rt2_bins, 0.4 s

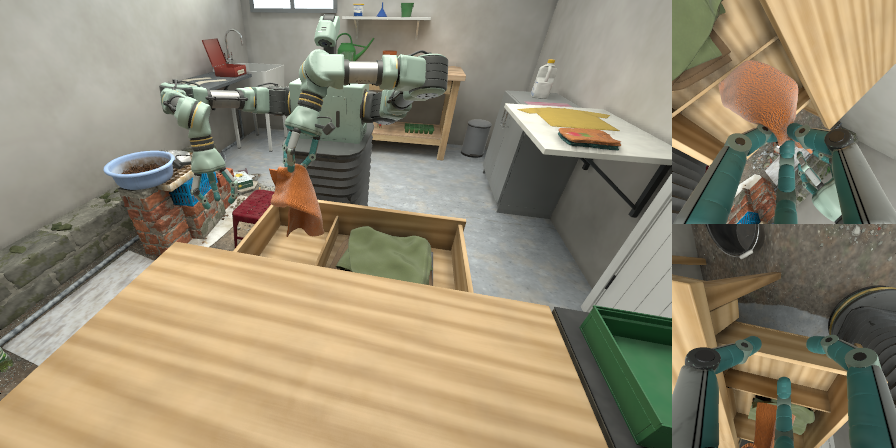R 557 -203 902, 14 15 -98, -93 36 -7, 59, tips 0 -38 147, 32 19 147, -32 19 146. L 549 38 1029, 40 -19 -89, 91 -2 41, 5, tips 0 12 145, 5 -6 146, -11 -2 147. Base. Camera 1236 319 1358, -80 -19 -57, -24 97 1

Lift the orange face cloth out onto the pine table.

0 122 132 141 118 99 171 148 128 128 128 128 128 128 128 128 128 130 130 128 127 128 111 186 128 128 128 128 128 128 128 128 128 128 128 128
